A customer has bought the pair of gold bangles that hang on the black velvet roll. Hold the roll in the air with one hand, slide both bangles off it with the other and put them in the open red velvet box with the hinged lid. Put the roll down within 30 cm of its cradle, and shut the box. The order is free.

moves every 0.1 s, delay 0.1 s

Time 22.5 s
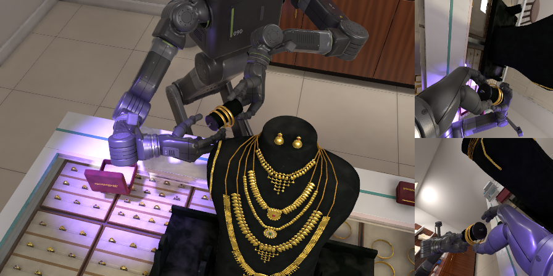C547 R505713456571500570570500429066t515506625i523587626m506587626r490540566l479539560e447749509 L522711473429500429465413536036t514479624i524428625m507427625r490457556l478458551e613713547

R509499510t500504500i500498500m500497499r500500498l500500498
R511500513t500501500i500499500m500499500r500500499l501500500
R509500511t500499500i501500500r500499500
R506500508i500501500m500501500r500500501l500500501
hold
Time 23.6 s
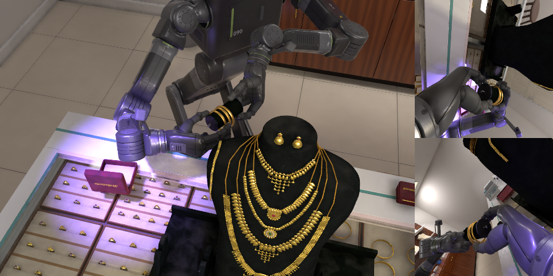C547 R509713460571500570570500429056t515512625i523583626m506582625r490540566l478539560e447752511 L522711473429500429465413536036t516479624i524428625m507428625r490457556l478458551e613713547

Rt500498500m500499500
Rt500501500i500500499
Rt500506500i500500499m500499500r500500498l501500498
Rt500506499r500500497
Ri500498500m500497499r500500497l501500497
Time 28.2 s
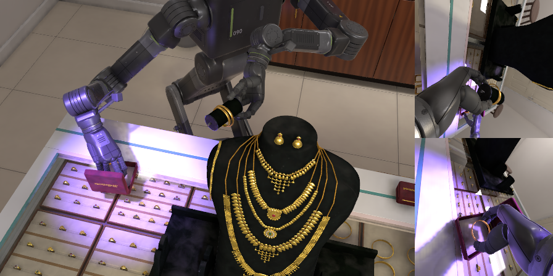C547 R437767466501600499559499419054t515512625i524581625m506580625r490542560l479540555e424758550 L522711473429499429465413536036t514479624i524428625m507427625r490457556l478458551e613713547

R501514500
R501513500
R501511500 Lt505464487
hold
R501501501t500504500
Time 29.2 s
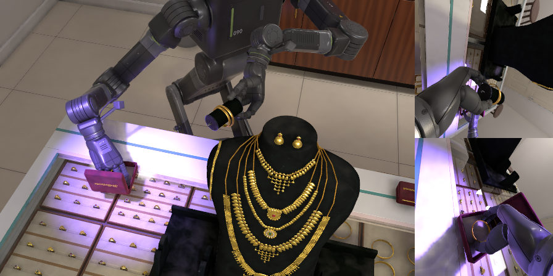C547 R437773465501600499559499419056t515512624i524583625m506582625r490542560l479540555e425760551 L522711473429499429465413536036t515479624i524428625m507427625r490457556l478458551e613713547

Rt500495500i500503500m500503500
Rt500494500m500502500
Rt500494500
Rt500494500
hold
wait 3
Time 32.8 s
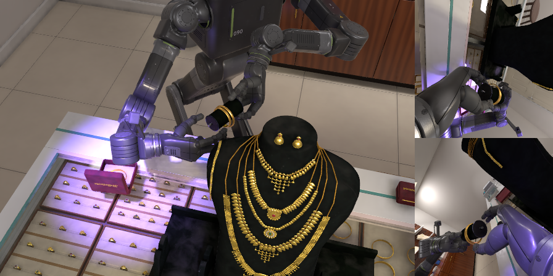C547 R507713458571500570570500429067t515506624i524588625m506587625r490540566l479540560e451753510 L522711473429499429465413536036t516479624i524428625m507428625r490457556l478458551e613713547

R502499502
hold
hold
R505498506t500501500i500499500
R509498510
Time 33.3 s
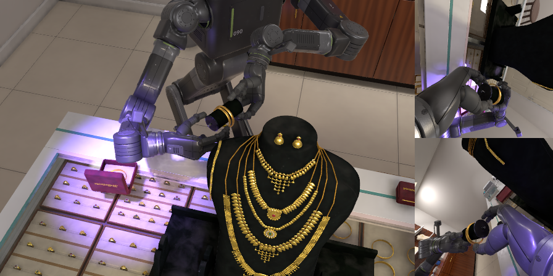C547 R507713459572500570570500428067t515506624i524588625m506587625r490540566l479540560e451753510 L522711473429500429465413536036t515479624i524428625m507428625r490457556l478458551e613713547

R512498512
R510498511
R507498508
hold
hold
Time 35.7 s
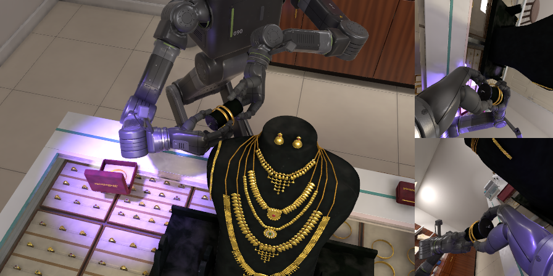C547 R510712460571500571571500429054t515512625i524581625m506581625r490541560l478541555e452754510 L522711473429499429465413536036t515479624i524428625m507428625r490457556l478458551e613713547

R486497487
R483498485
R479501484497501502500
R474505486494503506500
R468511493488505512500
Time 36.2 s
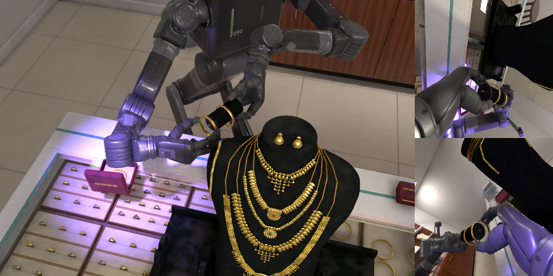C547 R500713452572505569569500428054t515512625i524581625m506581625r490541560l478541555e449747506 L522711473429500429465413536036t515479624i524428625m507428625r490457556l478458551e613713547

R465516501483507517500
R464520507480507520500
R466522510479506521500
R468522512479505521500
R469523513479504522500
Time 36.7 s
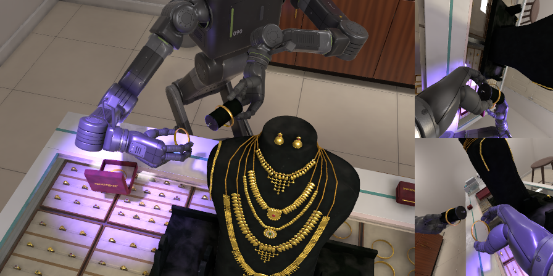C547 R482725454570548553561498421054t515512625i524580625m506581625r490541560l478541555e435743514 L522711473429499429465413536036t515479624i524428625m507428625r490457556l478458551e613713547

R469524514480503522500t502505500l501500499
R469525514480503522500
R467527515480502522500
R466529517481502523500
R464532517482501523500
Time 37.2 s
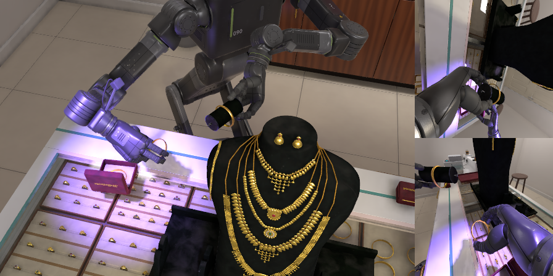C547 R465740460546585527559494419054t516512625i524581625m506580625r490541560l479541554e426747528 L522711473429499429465413536036t515479624i524428625m507428625r490457556l478458551e613713547

R462533517483501523500
R460534514485500522500t499505499
R460533511487500522500
R464529505490499519500
R469525502493499516500
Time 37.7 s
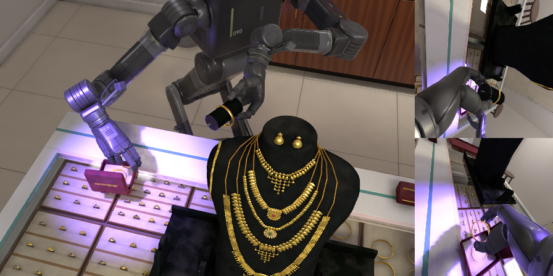C547 R445757466511599504560497420054t515512624i524581625m506581625r490541560l479541554e424755543 L522711473429499429465413536036t515479624i524428625m507428625r490457556l478458551e613713547

R478518500496500511500
R486512500497500507500
R494505500
R499501500
R501499500500500501500
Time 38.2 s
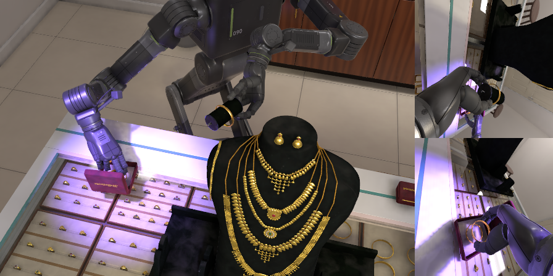C547 R437763465500600500560500420054t515512624i524580625m506581625r490541560l479541554e423756547 L522711473429499429465413536036t515479624i524428625m507428625r490457556l478458551e613713547

hold
hold
R502504500
R502509499
R502513499
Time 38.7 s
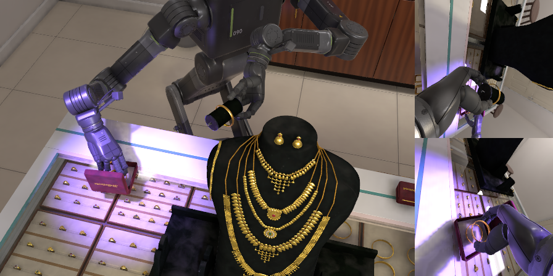C547 R437765465499600500561500420054t515512624i524580625m506581625r490541560l479541554e424757548 L522711473429499429465413536036t515479624i524428625m507428625r490457556l478458551e613713547

R501513499
R501512500
R501510501
R501506501
Rt501504500i500497500
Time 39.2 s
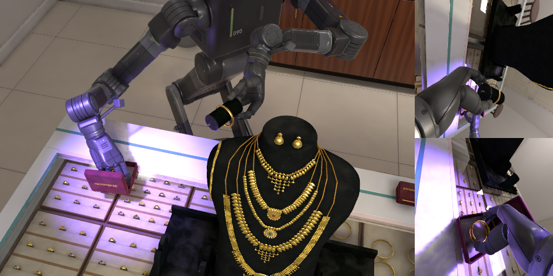C547 R437771465499600500561500420054t515512624i524580625m506581625r490541560l479541554e425759549 L522711473429499429465413536036t515479624i524428625m507428625r490457556l478458551e613713547

Rt500501500i500499500m500499500
Rt500499500i500501500m500501500
Rt500499500m500502500
Rt500498500i500502500m500503500
Rt500497500i500503500m500503500
Rt500497500i500504500m500504500r500500501l500500501
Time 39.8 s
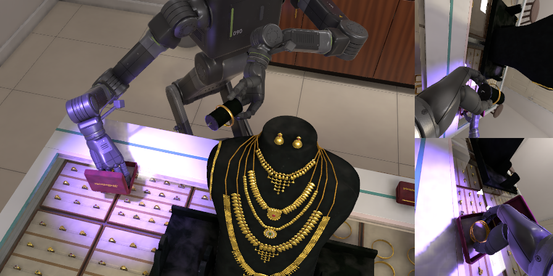C547 R437771465499600500560500420058t515510624i524582625m506583625r490541560l479541554e425759549 L522711473429499429465413536036t515479624i524428625m507428625r490457556l478458551e613713547

Rr500500502l500499502
Rr500501503l500499504
Rr500501503l500499504
Rr500500502
Rr500500502
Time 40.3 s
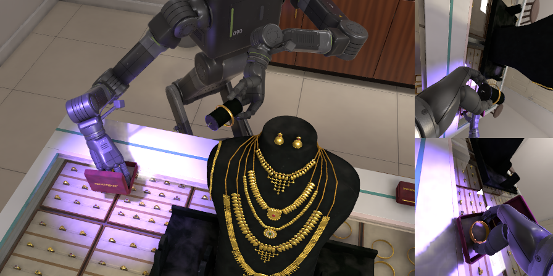C547 R437771465499600500560500420064t515507624i524586625m506586625r490541564l478539559e425759549 L522711473429499429465413536036t515479624i524428625m507428625r490457556l478458551e613713547

Rr500499501l501500501
Rr500499501
Rr500499501
Rr500499501
hold
R501499500
R501499499
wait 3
R501492501
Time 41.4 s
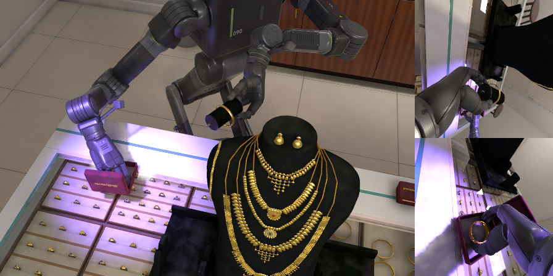C547 R437771464499600500560500420064t515507624i524586625m506586625r490540566l479539559e425759549 L522711473429499429465413536036t515479624i524428625m507428625r490457556l478458551e613713547

R501484501
R502474503498502499500
R503468506496504499500t500498500i500503500m500502500
R503464510492508499500t500494500i500507500m500506500
R503462512489512500500
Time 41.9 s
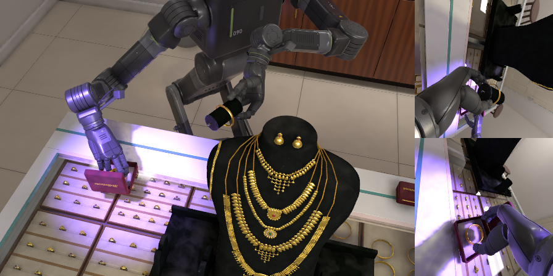C547 R438759466500600494556495417069t515505624i524589625m507588625r490540566l479539559e424758548 L522711473429499429465413536036t515479624i524428625m507428625r490457556l478458551e613713547

R503461509487516499500
R502460503487518498500
R500463492488520497500
R497468482490521497500
R495478472493521496500
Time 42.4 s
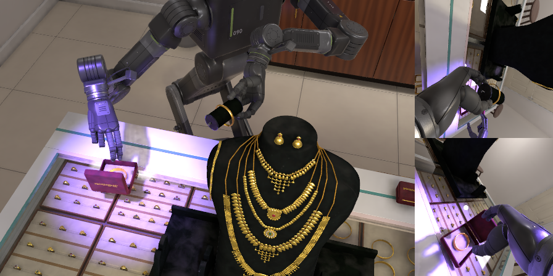C547 R438741464498597474527475407076t515502624i524592625m507592625r490540566l479539559e426759547 L522711474429499429465413536036t515479624i524428625m507428625r490457556l478458551e613713547

R494488466497521496500
R494499464501519495500
R494506467503517495500
R496517478503512496500
R498523491502507497500
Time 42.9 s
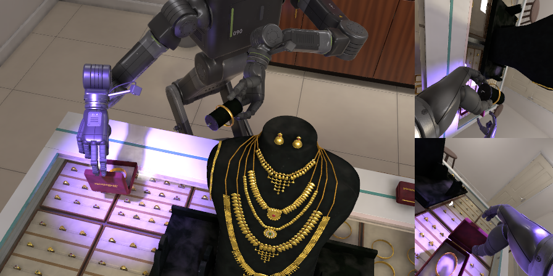C547 R434741449497597475496475403076t515502624i524592625m507592625r490540566l479539559e425754539 L522711473429500429465413536036t515479624i524428625m507428625r490457556l478458551e613713547

R501528502
R502524509
R503515516
R503505520
R504498524
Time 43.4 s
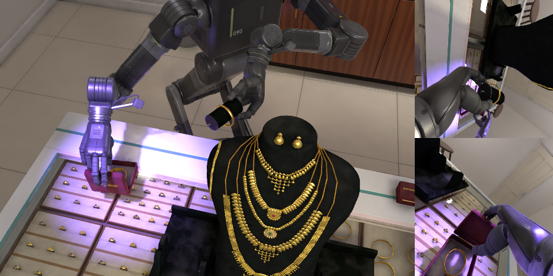C547 R434751453498597476494476403076t515502624i524593625m507592625r490540566l479539559e429762546 L522711473429499429465413536036t515479624i524428625m507428625r490457556l478458551e613713547

R504497527
R504497530
R505499530
R505501529
R505504528
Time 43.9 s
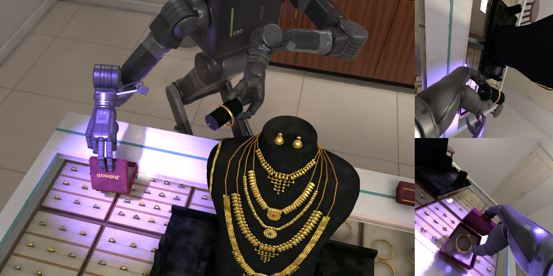C547 R437751467498597476494476403076t515502624i524593625m507592625r490540566l479539559e431766555 L522711473429499429465413536036t515479624i524428625m507428625r490457556l478458551e613713547

R504506525
R504508521
R503509517
R503509515
R503509513
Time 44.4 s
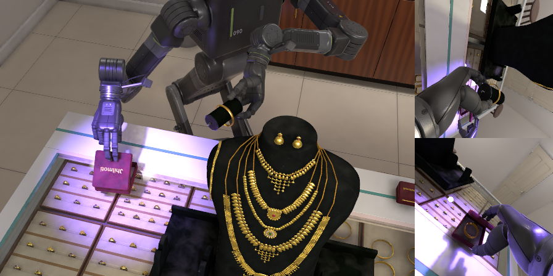C547 R438755477498597476494476403076t515502624i524593625m507592625r490540566l479539559e435771564 L522711473429499429465413536036t515479624i524428625m507428625r490457556l478458551e613713547

R503509511e505504517
R502509509
R502509508 Lt505464487i498518495m499517494
R502508507
R502507507
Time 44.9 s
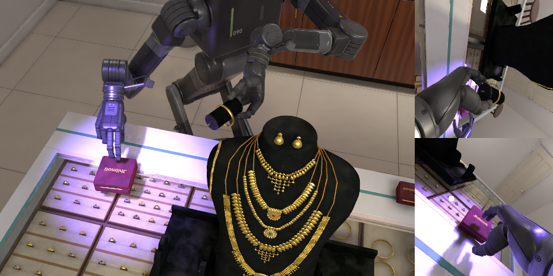C547 R439760481498597476494476403076t515502624i524593625m507592625r490540566l479539559e438773572 L522711474429499429465413536036t516479624i525428625m507428625r490457556l478458551e613713547

hold
R501501502
hold
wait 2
R505494497499499500500
R510488493499498500500
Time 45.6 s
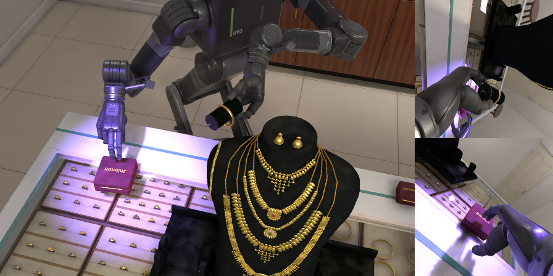C547 R439761483499597476494476403076t515502624i524593625m507592625r490540566l479539559e439774573 L522711473429499429465413536036t516479624i525428625m507428625r490457556l478458551e613713547

R517480487499496501500
R522473483499494501500t500504500i500496500m500497500
R528466480498492500500t500505501i500497501m500498500
R531461478498491499500t501516500i499493500m500493499r500501498l500500498
R533458478497491499500t500501500i500499500m500499500r500500501l500499500 Lt503464486
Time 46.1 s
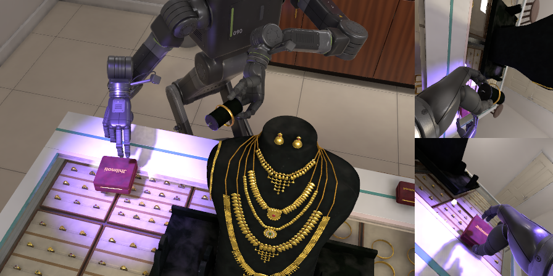C547 R449750475500596474503474404069t515506625i524590626m506590625r490540566l479539559e432767556 L522711473429499429465413536036t516479624i525428625m507428625r490457556l478458551e613713547

R534457479496491499500t500511500i499494500m500494500r500500499l500500499
R535456482496490499500t499494500i500501500m500500501r500500501l500500501
R534456485496490498500
R533455487495489496500m500502500
R533454489494488495500
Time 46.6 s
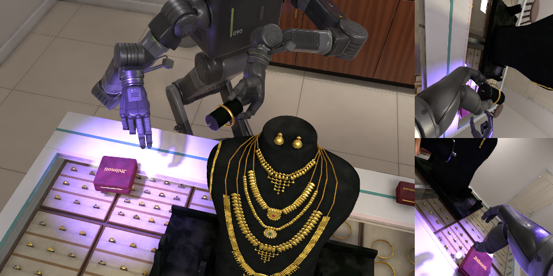C547 R465729465507595469518468407064t515508625i523587626m506586626r490540566l479539559e425751534 L522711473429499429465413536036t516479624i525428625m507428625r490457556l478458551e613713547

R533453492493487495500
R533453494493487495500
R535453498493485495500
R536455501493483495500
R541462507493481496500
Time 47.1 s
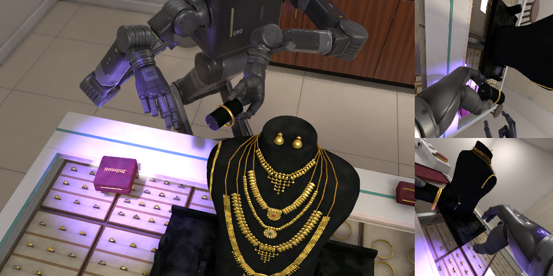C547 R482706460522590462536456417066t514506625i523588625m506587625r490540566l479539559e422733522 L522711473429499429465413536036t516479624i525428625m507428625r490457556l478458551e613713547

R544472511493480498500
R543486514495481500500
R538498515497484501500
R528505512498489501500
R519505509498493501500e498496501 Lt502464487i497519495
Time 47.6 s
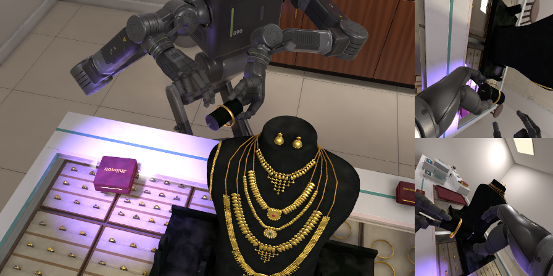C547 R502697465534587464557450435066t514506625i523588625m506587625r490540566l479539559e420721520 L522711473429499429465413536036t516479624i525428625m507428625r490457556l478458551e613713547

R510502505499496500500
hold
hold
hold
R503503499t501502500i500498500m500497500
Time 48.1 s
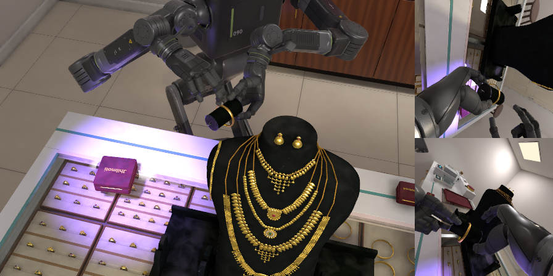C547 R505698467535587464561450438066t514506625i523588625m506587625r490540566l479539559e419720520 L522711473429499429465413536036t514479624i524428625m506427625r490457556l478458551e613713547

R505508498t501503500i500499500m500498500
R508515495500500501500t501513499i500494500m500494499r500500498l500500499
R510518494t500503500i500497500m500498500r499500500l501500500
R511521493499501501500t500510499i500494500m500494499r500500499l500500499
R510520493t500496500i501500500m500501500r500500501l500500501
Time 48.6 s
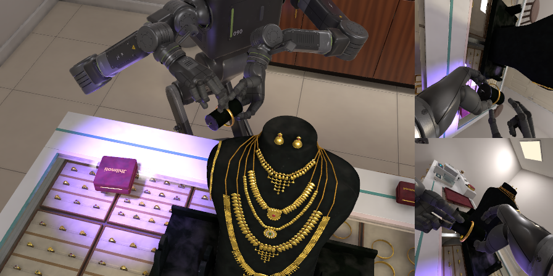C547 R508705464535587464561450438054t515514624i523583625m506582625r490540565l479539559e420723520 L522711473429499429465413536036t514479624i524428625m506427625r490457556l478458551e613713547

R508516495i500501500
R506510497
R504504499
R502501500
hold
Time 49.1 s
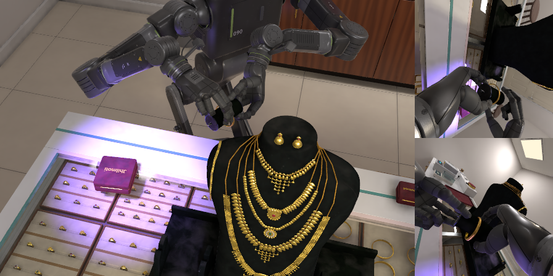C547 R510711462534587464561450438057t515511624i523583625m506583625r490540566l479539560e420726520 L522711473429500429465413536036t514479624i524428625m506427625r490457556l478458551e613713547

Lt505464487
hold
Rt500506500i500495500m500495500
Rt500512500i500489500m500489500
Rt500512500i500488500m500488500
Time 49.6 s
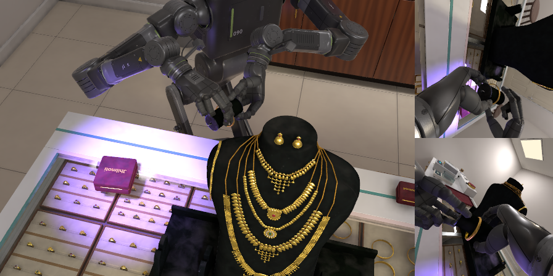C547 R510711462534587463561450438052t515514624i523581626m506580625r490540566l479539560e420726520 L522711473429499429465413536036t515479624i524428625m506427625r490457556l478458551e613713547

Rt500511500i500488500m500489500
Rt500506499i500498499m500498499l500500499
Rt501519495i499494498m499494497r500500497l501500497
Rt502530490i498488496m499489495
Ri499486497m499487496r500500497
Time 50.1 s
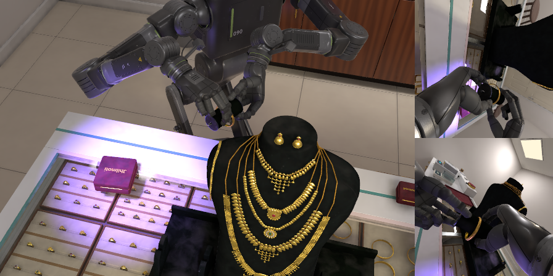C547 R510711462534587464561450438038t515521624i524574625m506574625r490540564l479539558e420726520 L522711473429499429465413536036t515479624i524428625m506428625r490457556l478458551e613713547

Rt503530491i499483496m500484495r500500497l501500497
Rt503529491
Rr500500497
Rt503530491r500500497l500500498
hold
Lt502472492i498515497m500513496
Rr500501498l500501498 Lt500490498i499505499m500505499
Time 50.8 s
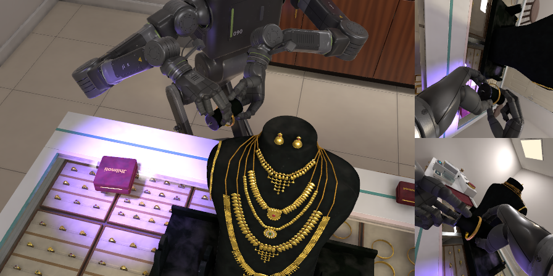C547 R510711462534587463561450438037t515521624i524573625m507573625r491540558l479540553e420726520 L522711473429499429465413536037t515479624i524428625m507427625r490457556l478458551e613713547

Lt500501500i500499500m500499500
Lt500501500m500499500
Rr499501499l500501499 Lt500501500i500498500m500498500
Lt500501500i500498500m500498500
Lt500506500i500494500m500494500r500501501l500501501
Rr500502499l500501500 Lt500511500i500490500m500489500r500500503
Lt500511500i500489500m500489500r500501504l500501504
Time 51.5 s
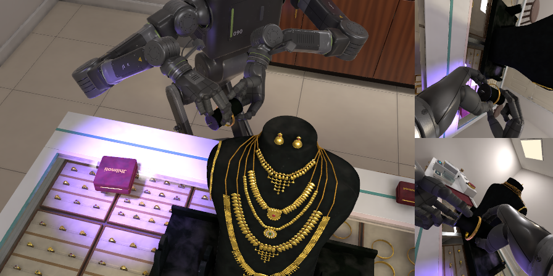C547 R510711462534587463561450438037t515521624i524573625m507573625r490542556l478541551e420726520 L522711473429499429465413536052t515487624i524420626m506419626r490458557l478459551e613713547

Lt500506500i499494500m500494500r500501503
Lr500503504l501501506
Lr500502504l501501504
L501499502l500500503
R497498497 L505499505r500500502l500500502e505495502
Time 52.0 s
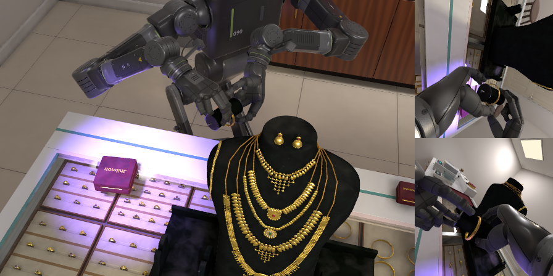C547 R510711462534587463561450438037t515521624i524573625m507573625r490543556l478542551e420726520 L522711473429499429465413536064t515493624i523414626m506413625r490460564l478461558e613713547

R492500491500501500500 L510499510r500500502e512490505
R486505483502504500500 L516499516e520488509
R482512477504507501500 L521500521l501500501e523494512
R477518470505511502500t504530490 L525500524
R474521465505513503500 L528500526
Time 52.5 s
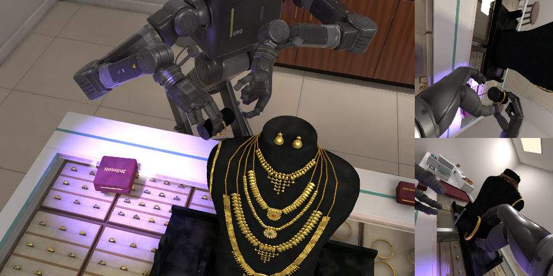C547 R502716452530588465556453431037t515521624i524573625m507573625r490543556l478542551e421729521 L530712481429499429465413536064t515493624i523414626m506413625r490460566l479461560e623710552

R473523462506514503500 L531500526
R473522460505515504500 L533501526
R475520459505516504500 L531500523
R476518457505517503500 L527500520
R478515457504518502500 L520500515
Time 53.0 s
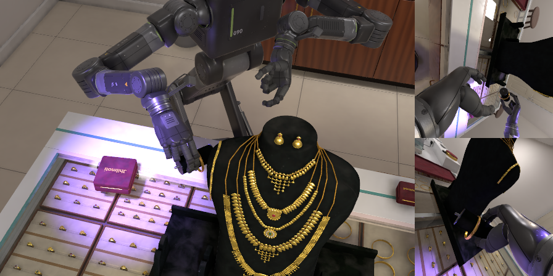C547 R488727432517593468538464415037t516522624i524573625m507573625r490543556l478542551e421724519 L545712492429499429465413536064t515493624i523414626m506413625r490460566l479461560e637712563

R482513458502519502500 L513500510
R487511461501520502500 L506499505
R491509463499520501500 L503499503
R495506466497519499500
R499505469495518498500
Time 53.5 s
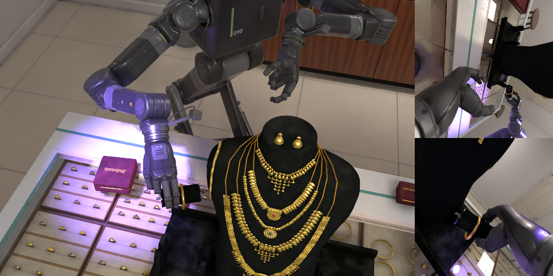C547 R480734413505594466509466406037t516522624i524573625m507573625r490543556l478542551e433730509 L549713494429499429465413536064t515493624i523414626m506413625r490460566l479461560e640712566

R502503473493517496500
R503503476491517494500
R503503477491517493500
R503504477491516493500
R505507477492514494500
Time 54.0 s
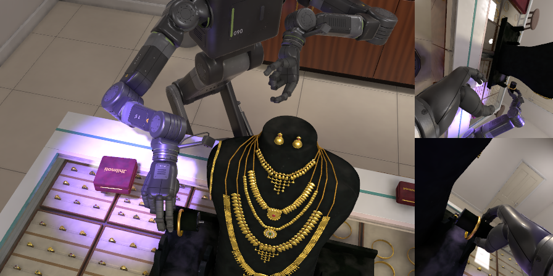C547 R480736399502589454479455413037t516522624i524573625m507573625r490543556l478542551e445737503 L549712495429499429465413536064t515493624i523414626m506413625r490460566l479461560e640712566

R506512479493512495500
R506512485
R504510492498503499500
R502504497
hold
